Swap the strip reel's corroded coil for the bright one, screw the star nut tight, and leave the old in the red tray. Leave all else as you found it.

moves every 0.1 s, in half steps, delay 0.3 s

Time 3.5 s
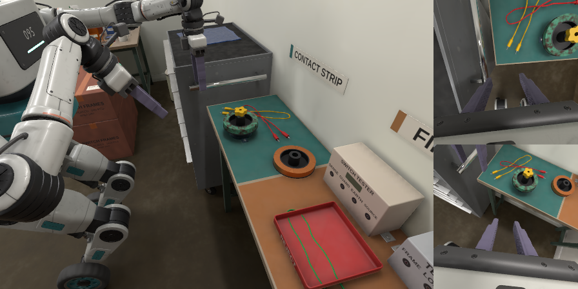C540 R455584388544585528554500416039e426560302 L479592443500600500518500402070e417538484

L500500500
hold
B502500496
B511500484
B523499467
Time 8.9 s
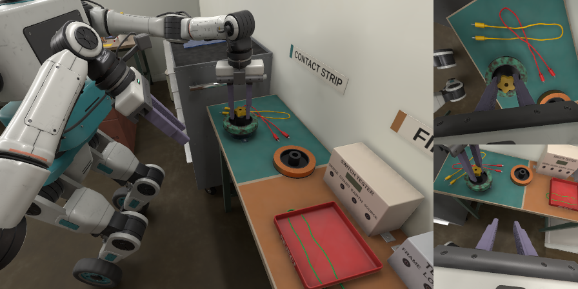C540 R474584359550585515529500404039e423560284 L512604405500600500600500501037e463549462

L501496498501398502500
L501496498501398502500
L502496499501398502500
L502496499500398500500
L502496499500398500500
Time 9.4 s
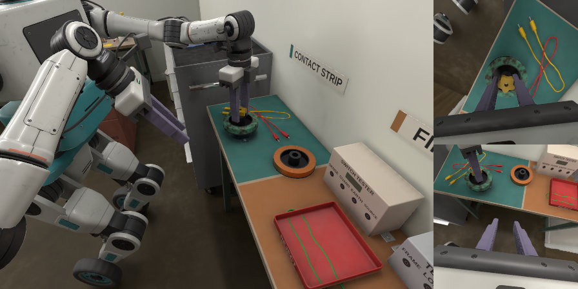C540 R474584359550585515529500404039e422560284 L512604405500600500556500583037e462552460

L502496499500398500500
L502496499500398500500
L502496501500398500500
L502496501500400500500e498500501
L502496501500400500500
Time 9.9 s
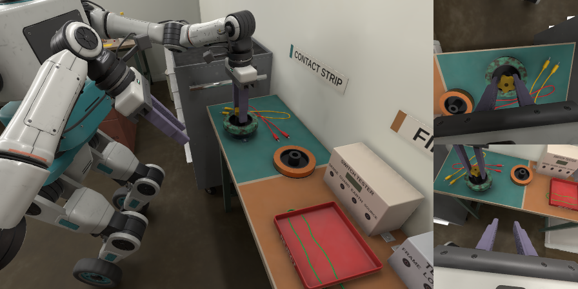C540 R474584359550585515529500404039e422560284 L512604405500600500462500593037e462554458

L502496501500398500500
L501496502500398500500e501494504
L501496502500398500500
L501496502500406500500
L501496502500442500500
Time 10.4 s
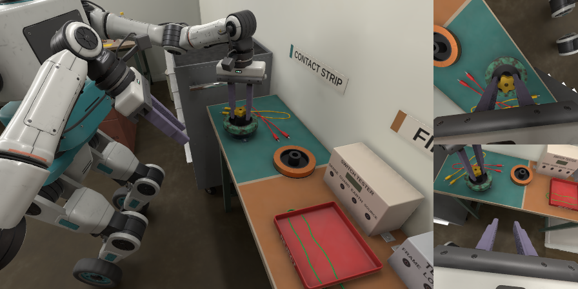C540 R474584359550585515529500404039e422560284 L512604405500600500402500521037e461555457

L501498502500480500500
hold
hold
L501498502500500500513
hold
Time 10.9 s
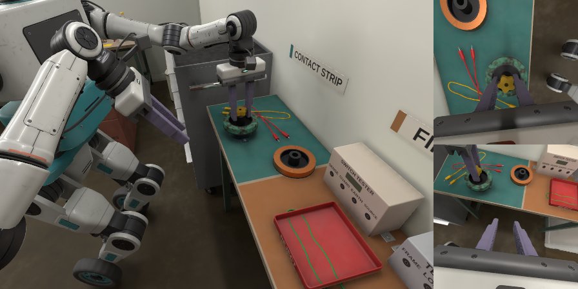C540 R474584359550585515529500404039e422560284 L512604405500600500406500466037e461555457

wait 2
L498498501
hold
L498502499500524500500
L498502499500568500500
L498500501500596500500
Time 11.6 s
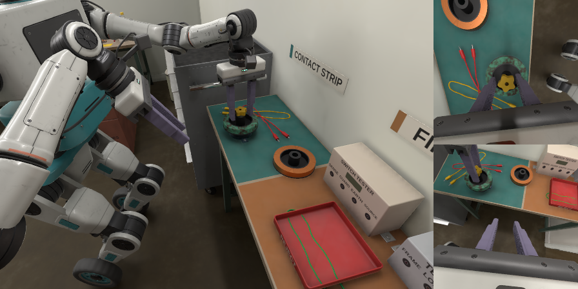C540 R474584359550585515529500404039e422560284 L512603405500600500406500466050e461555457

L498500501500604500500
L500500500498606501500
L502498499498606501500
L500500500500604500500
L500500500500604500500
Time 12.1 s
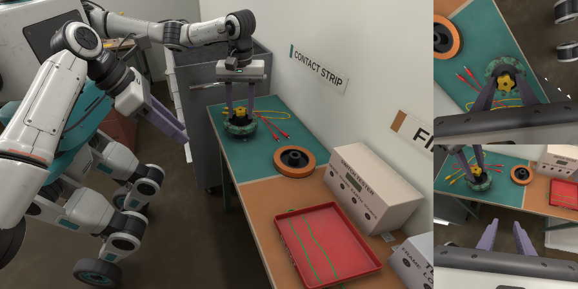C540 R474584359550585515529500404039e422560283 L512604405500600500404500529050e462553459

L500500500500604500500
L500500500500604500500
L499500498500606500500
L500498500500606500500
L500500500498604501500
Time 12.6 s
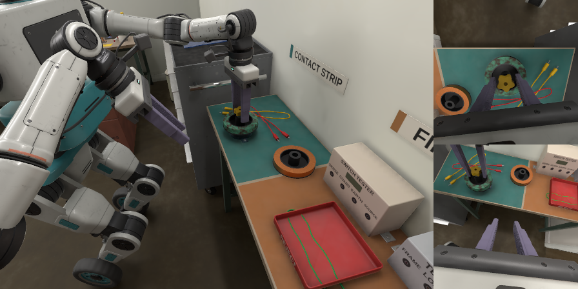C540 R474584359550585515529500404039e422560284 L512604405500600500473500596050e463549460

L500500500498604501500e501500502
L500500500500606500500
L500500500500606500500
L500500500500604500500
L500500500500604500500
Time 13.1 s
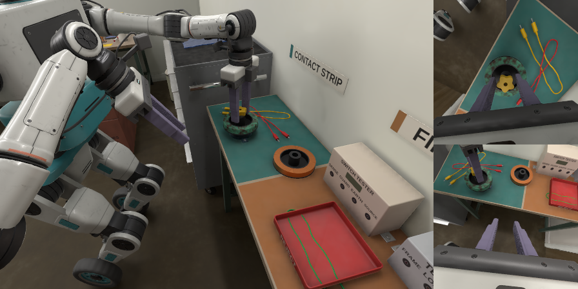C540 R474584359550585515529500404039e422560284 L512604405500600500567500574050e463547461

L500500500500606500500
L500500500500606500500
L500500500498604501500
L500500500500604500500
L500500500500606500500
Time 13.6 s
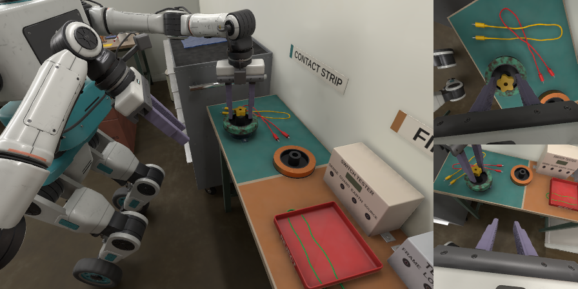C540 R474584359550585515529500404039e422560283 L512604405500600500598500482050e463545462

L499498498500606500500
L501500502500604500500
L500500500500604500500
L500500500500604500500
L499500498500606500500
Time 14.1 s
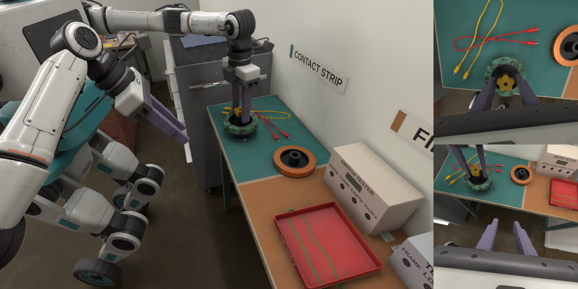C540 R474584359550585515529500404039e422560283 L512604405500600500537500407050e463543462

L499500498500582500500e501502496
L499500498500538500500
hold
hold
L500500500502500499460
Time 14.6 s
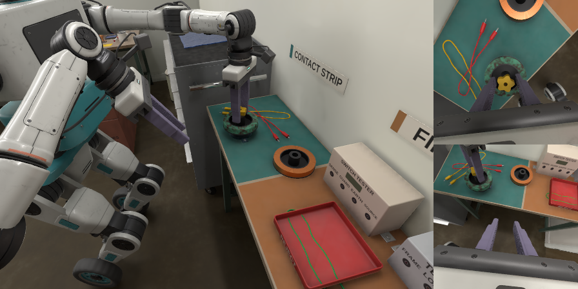C540 R474584359550585515529500404039e422560283 L512604405500600500447500415050e463542462

L500500500502500499460
L500500500500500500460
L500500500500500500460
L500500500500500500490
L500500500498500501490
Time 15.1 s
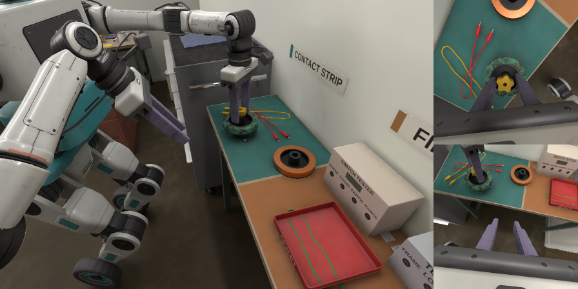C540 R474584359550585515529500404039e422560283 L512604405500600500443500418039e464542462

L500500500500474500490
L500500500500432500500
L500500500500404500500
L500500500500396500500
L500500500500396500500
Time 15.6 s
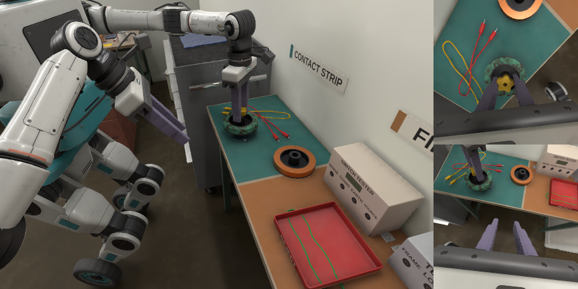C540 R474584359550585515529500404039e422560284 L512604405500600500465500406037e463542462

L500500500500396500500
L500500500500394500500
L500500500500394500500
L500500500500396500500e499514496
L500500500500396500500
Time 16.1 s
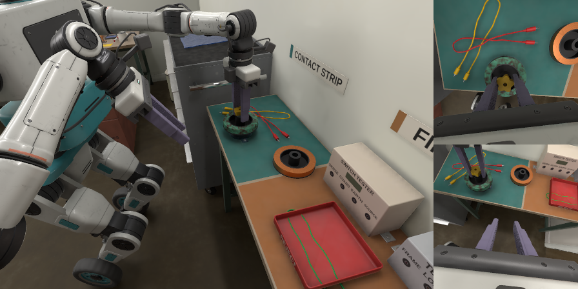C540 R474584359550585515529500404039e422560284 L512604405500600500552500414037e463543461

L500500500500394500500
L500500500500394500500
L500500500500396500500
L500500500500396500500
L500500500500394500500
